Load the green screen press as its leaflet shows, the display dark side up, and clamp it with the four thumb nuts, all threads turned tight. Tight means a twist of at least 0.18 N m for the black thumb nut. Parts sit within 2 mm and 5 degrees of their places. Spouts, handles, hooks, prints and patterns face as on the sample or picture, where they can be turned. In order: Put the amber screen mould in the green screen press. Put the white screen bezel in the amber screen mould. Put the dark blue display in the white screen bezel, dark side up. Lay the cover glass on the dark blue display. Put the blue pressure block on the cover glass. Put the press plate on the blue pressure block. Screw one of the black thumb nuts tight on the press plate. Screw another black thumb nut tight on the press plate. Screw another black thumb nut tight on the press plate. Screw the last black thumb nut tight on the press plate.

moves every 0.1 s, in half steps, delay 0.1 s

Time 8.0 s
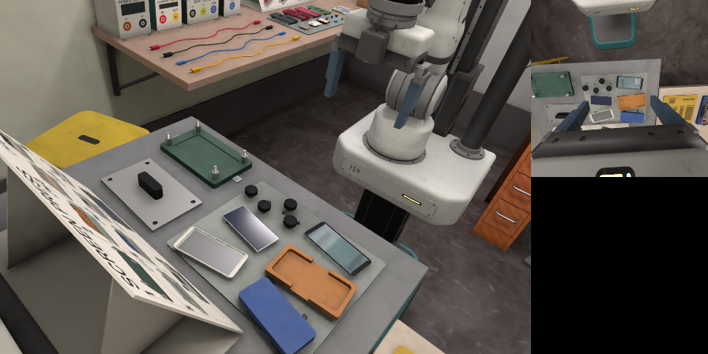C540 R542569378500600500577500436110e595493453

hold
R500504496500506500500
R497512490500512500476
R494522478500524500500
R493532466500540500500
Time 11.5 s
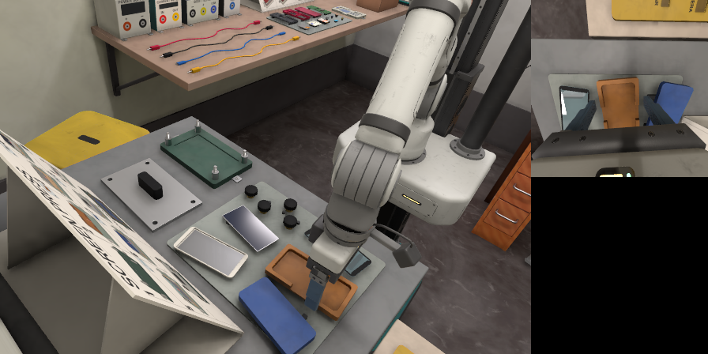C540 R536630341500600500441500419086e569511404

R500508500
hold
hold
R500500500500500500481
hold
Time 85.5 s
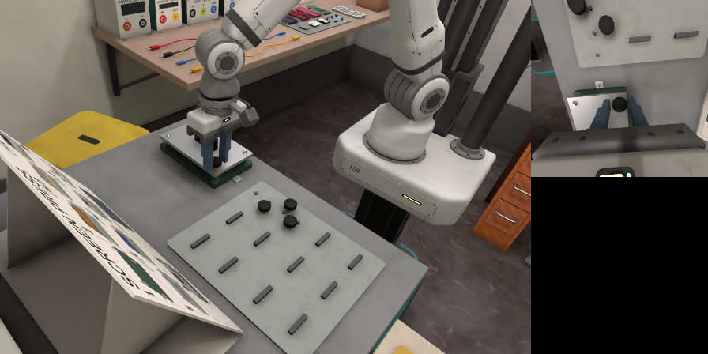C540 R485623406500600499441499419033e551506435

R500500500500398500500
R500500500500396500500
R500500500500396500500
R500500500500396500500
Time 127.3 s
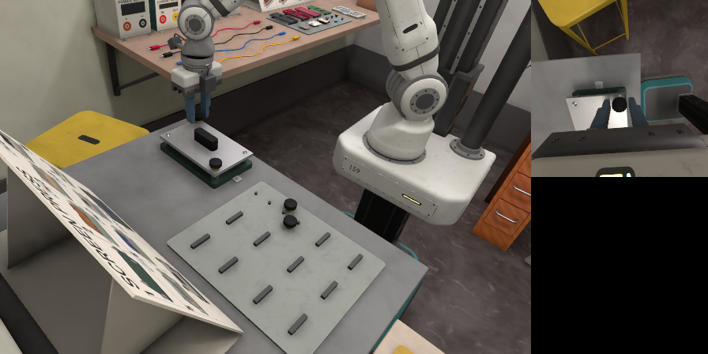C540 R470624449500600500558500581032e543508453

R500500500498442500486
R500500500498470500500
R500498502500496500500
R500498500500524500500
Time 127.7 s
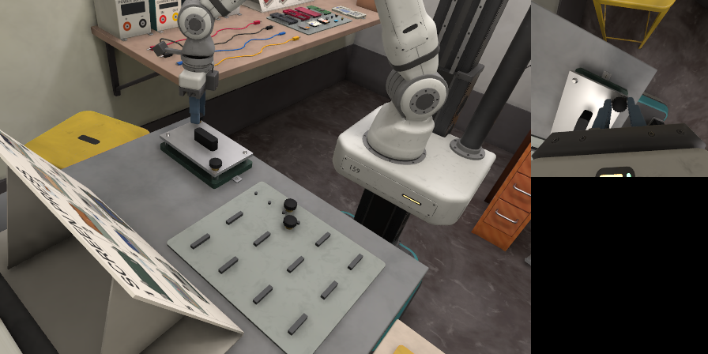C540 R470624449500600499517501599026e543508453

R500498500500550500500
R500500500500578500492
R500500500500600500500
R500500500500608500500
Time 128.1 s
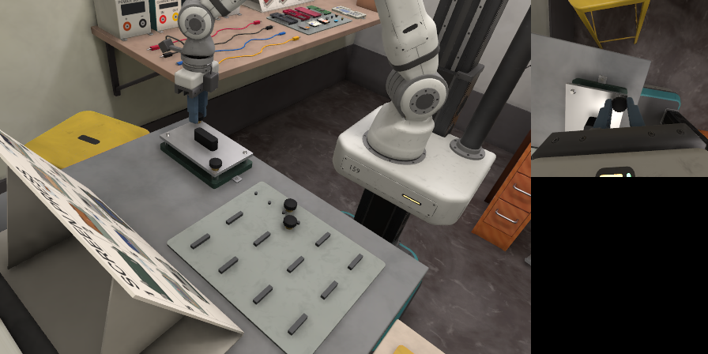C540 R470624449500600499550501587025e543508453

R500500500500610500500
R500500500500610500500
R500500500500610500500
R500500500500610500500
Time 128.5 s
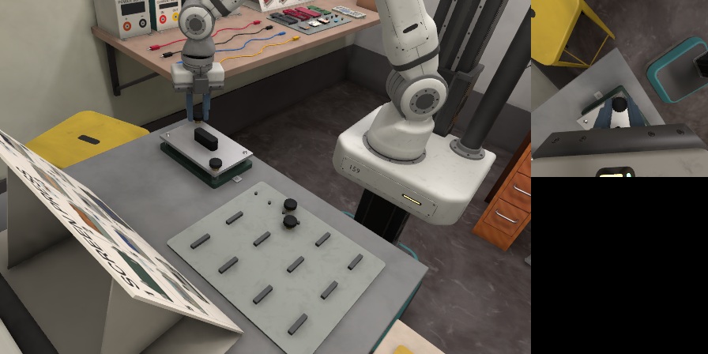C540 R470624449500600499598500522025e543508453

R500500500500610500500
R500500500500610498500
R500500500500610498500
R500500500500610498500
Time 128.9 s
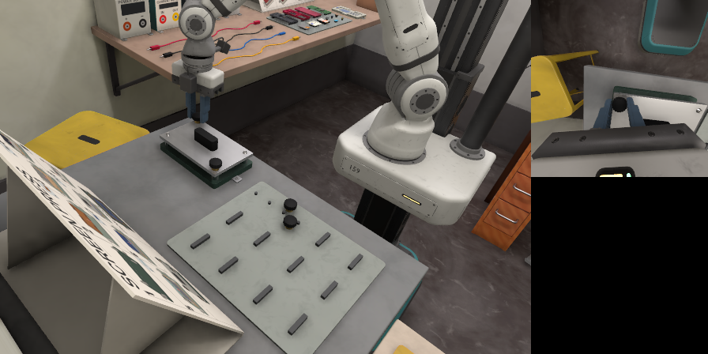C540 R470624449500600500582500443025e543508453

R500500500500610498500
R500500500500610500500
R500500500500610500500
R500500500500610500500
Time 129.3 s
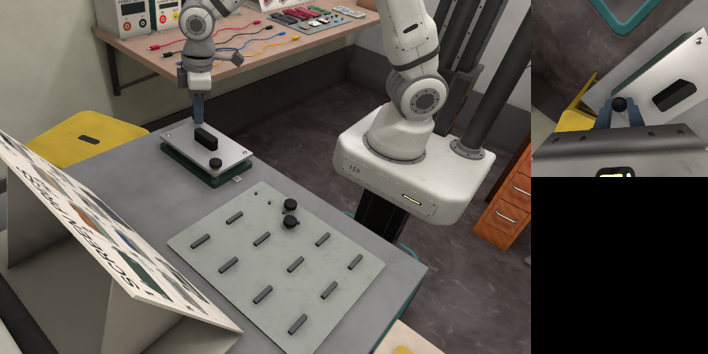C540 R470624449500600500513500401025e543508453

R500500500498610500500
R500500500498610500500
R500500500498610500500
R500500500498610500500
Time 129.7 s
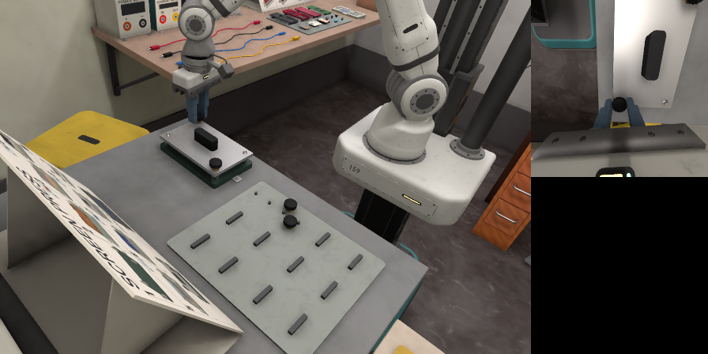C540 R470624449500600500436500424025e543508453

R500500500500612500500
R500500500500612500500
R500500500500610500500
R500500500500610500500
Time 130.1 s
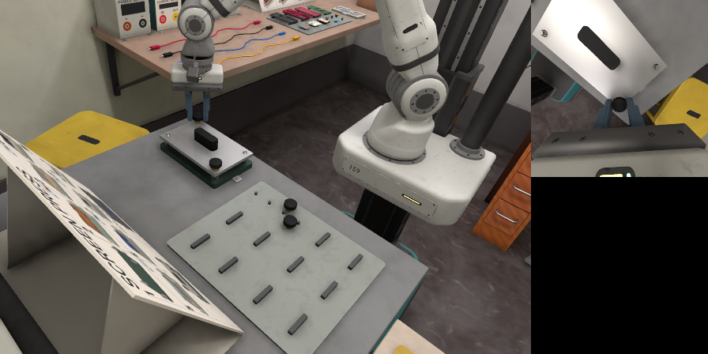C540 R470624449500600500400500497025e543508453

R500500500500610500500
R500500500500610500500
R500500500500606500500
R500500500500586500500
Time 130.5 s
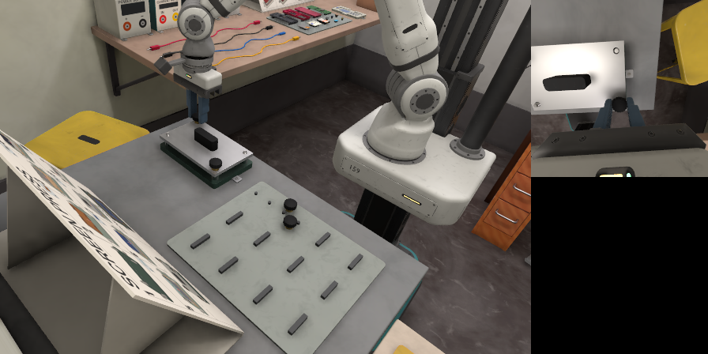C540 R470624449501600500430501572025e543508453

R500500500500562500500
R500500500500534500500
hold
hold
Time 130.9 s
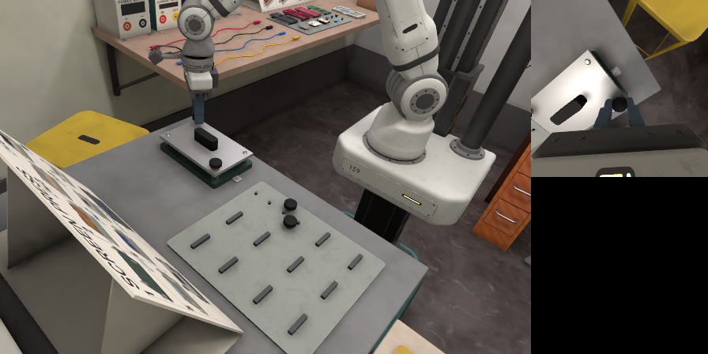C540 R470624449501600500472501596025e543508453

R500500500500502500510
R500500500500500500507
R500500500500482500500
R500500500500458500500
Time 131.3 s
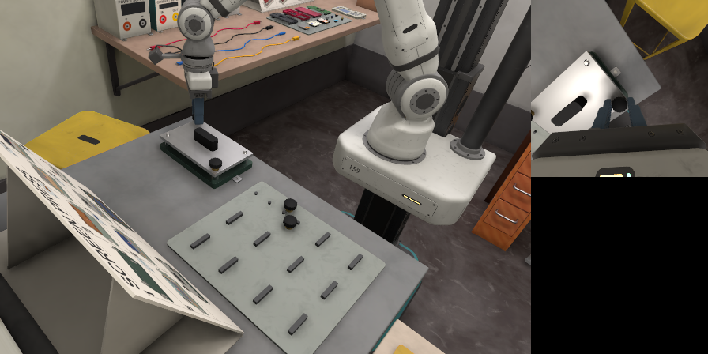C540 R470624449501600500473501596033e543508453

R500498500500430500500
R500498500500408500500
R500500500500400502500
R500500500500398500500
